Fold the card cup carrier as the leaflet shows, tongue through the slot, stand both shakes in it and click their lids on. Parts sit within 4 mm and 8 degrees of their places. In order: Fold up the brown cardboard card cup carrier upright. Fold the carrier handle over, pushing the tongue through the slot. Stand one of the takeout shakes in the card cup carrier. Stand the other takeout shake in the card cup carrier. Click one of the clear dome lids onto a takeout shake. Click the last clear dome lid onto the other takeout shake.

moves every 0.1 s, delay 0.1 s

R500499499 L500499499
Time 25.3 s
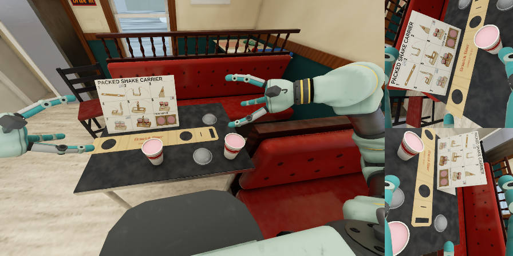C545 R533557338423547543524459588142t500418647i571541647m429541647e626575287 L413562311538553575573532440142t500582647i571459647m429459647e361586237

B502504500
B506514499
B511527497
B516540496
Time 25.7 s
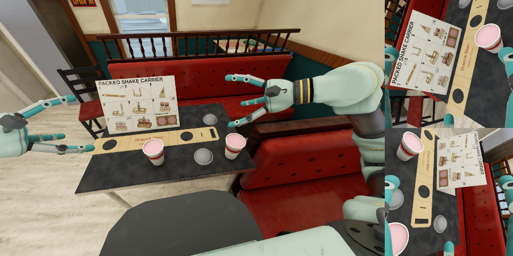C545 R533557338422546543525459588142t500418647i571541647m429541647e625575288 L412561311538554575573533440142t500582647i571459647m429459647e360586237

B520550495
B523556495
B524558494
B523557495
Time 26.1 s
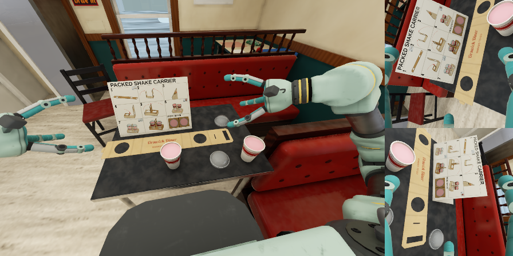C545 R533557338423547543524459588142t500418647i571541647m429541647e629575288 L413562312538553575573532440142t500582647i571459647m429459647e364586236

B520551495
B517542496
B512531497
B507518498
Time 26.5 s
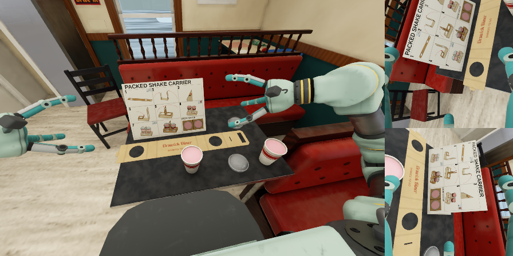C545 R534557338423547543524459588142t500418647i571541647m429541647e630575287 L414562311539553575573532440142t500582647i571459647m429459647e364586236

hold
R506499498
hold
hold
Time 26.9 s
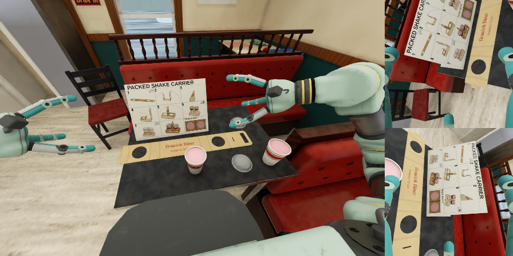C545 R534557338423547543524459588142t500418647i571541647m429541647e627575287 L414561311538554575573533440142t500582647i571459647m429459647e360585237

hold
hold
hold
hold
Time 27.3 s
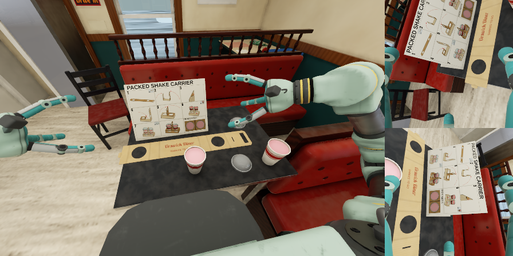C545 R533557338423547543524459588142t500418647i571541647m429541647e627575287 L413562311538554575573532440142t500582647i571459647m429459647e361586237

L502498498
hold
hold
hold
hold
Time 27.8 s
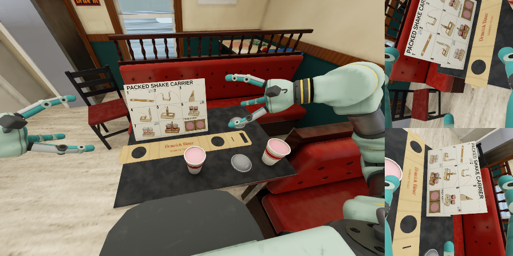C545 R533557338423547543524459588142t500418647i571541647m429541647e626575287 L413562311538554575573532440142t500582647i571459647m429459647e361586237

hold
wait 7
R498502500499502499500t500504500i497498500m503498500 L499502500498498498500t500496500i496502500m504502500
R496507501497504499500t500512500i490494500m510494500 L498506501495496495500t500488500i489506500m511506500
R492513502494507498500i490494500m510494500 L496512504491492491500t500488500
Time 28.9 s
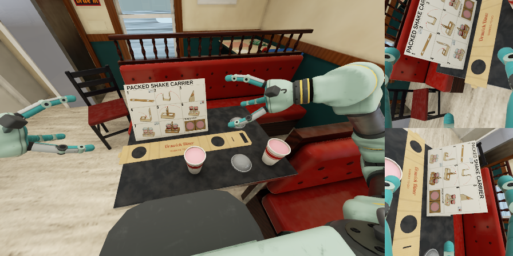C545 R533558338423547544525460588142t500420647i569540647m431540647e626575287 L413562311538554575574531440142t500580647i569460647m431460647e361586237

R490518503492509497500t500510500i491495500m509495500 L495517506488489488500t500490500i491506500m509506500
R488520504491510496500t500507499i491495499m509495499 L494519507486487486500t500493500i491506500m509506500
R488521505490511496500t500506500i491495500m509495500 L493520507486487485500t500494500i490506500m510506500
R488522505490511496500t500505500i491495500m509495500 L493520507486487485500t500495500i490505500m510505500
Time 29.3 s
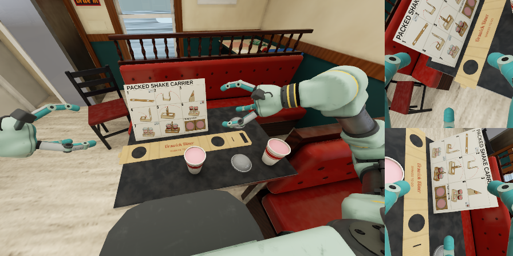C545 R530563339428553546531465588119t500432647i558534647m442534647e624575291 L412567313537558573582516445118t500568647i558467647m442467647e361587237

R487522505490511496500t500506500i490494500m510494500 L493521507486487485500t500494500i490505500m510505500e507513505
R487522504490511496500t500507500i490494500m510494500 L493520507486487485500t500493500i490506500m510506500
R487522505490512496500t500508500i490494500m510494500 L493520507485487485500t500492500i490506500m510506500
R488522505490512496500t500508500i496498500m504498500 L493520507485487485500t500492500i490506500m510506500
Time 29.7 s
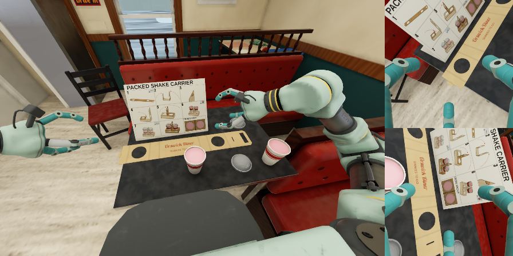C545 R526572342438562548542475587093t500441647i545526647m455526647e619575298 L409575316538563568591490459092t500559647i544474647m456474647e363591238

R488522505491512496500t500508500i496498500m504498500 L494520507485487485500t500492500i490506500m510506500
R488522505491511496500t500508500 L494520507486487485500t500492500i490506500m510506500
R487522505490511496500t500497500 L493520507486486485500t500492500i489506500m511506500
R487522505490511496500t500509499i484491497m516491497 L493521507486486485500t500489500i489506500m511506500e509513505
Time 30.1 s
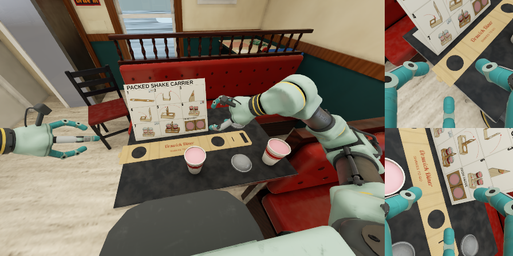C545 R522580344447570548552482583080t500451647i541524647m459524647e613575304 L407582319540567562592468477068t500549647i533481647m467481647e365594239

R487522505490511496500t500503500i499499500m501499500 L493521507485487485500t500488500i489506500m511506500e509513506
R488521505490511496500t500514498i486492497m514492497 L493520507485487485500t500488500i495503500m505503500
R488522505490511496500t500501500i507504501m493504501 L494520507485487485500t500487500i495503500m505503500
R488522505490511496500 L494520508486487485500t500487500i496502500m504502500
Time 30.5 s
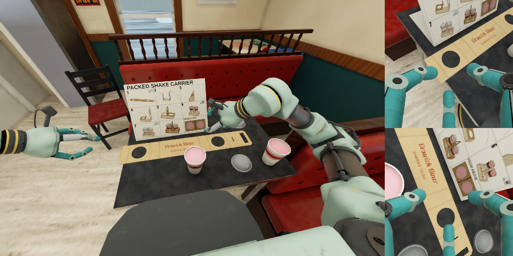C545 R518588346457578545562489578061t500458646i532518645m468518645e605576310 L404589321543570557586450497043t500535647i523487647m477487647e368598240

R487522505490511495500 L494521507486487485500t500496499i494503498m506503498
R488522506490511495500e478496516 L493521507486487485500t500485494i479513489m521512489
R488522506491512496500e479491515 L493521507485487485500t500496499i496502499m504502499
R488522506491512496500e481490514 L493520508485487485500t500484495i485509492m515509492
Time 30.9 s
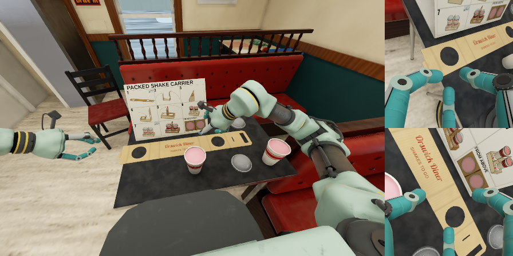C545 R514596348466585541571494570074t500455646i539523647m461523647e598576316 L402597324547571552575437519016t500522644i511494643m489493642e371602241

R488522506491511496500t500499500e480489514 L494520508485487485500t500504503i511494505m489494505
R488522506490511496500e481492513 L494520507486486486500t500503502
R488522506490511496500e479492513 L494521507486486486500
R488522505490511496500e479493512 L493520507486487485500
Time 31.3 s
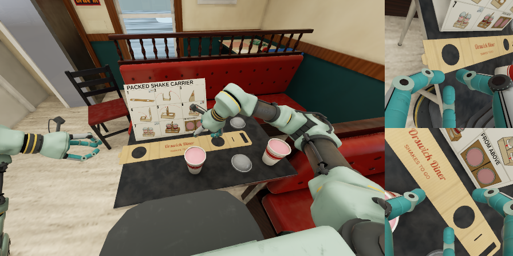C545 R510603350475590535579498561075t500455646i539523647m461523647e592572320 L400604326552571547559430540023t500521646i516491645m484491645e373605243

R488522505490511496500e478492512 L493520507485487485500m498499501
R488522506490511496500e478494511 L493520507485487485500
R488522506490511497500e475498510 L494521507485487485500
R488522506491511497500 L494521508486487485500
